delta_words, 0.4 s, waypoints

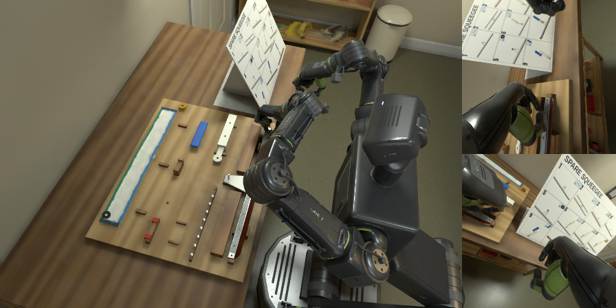R 290 856 923, 0 100 -1, -89 0 46, 7, tips 17 31 106, 18 63 108, 6 43 74, -10 40 66, -22 39 60. L 143 894 778, -32 93 -18, 44 -3 -90, 0, tips 17 -35 106, 19 -54 108, 7 -44 67, -10 -42 59, -22 -40 54. Base. Camera 945, 3 79 61, 100 -4 0

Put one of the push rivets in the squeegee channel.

R tipaway 0 open 1t500500500i500500500m500500500r500500500l500500499 L down 4 near 1t500497499i500503498m500500500r500500500l501500500 B500500500
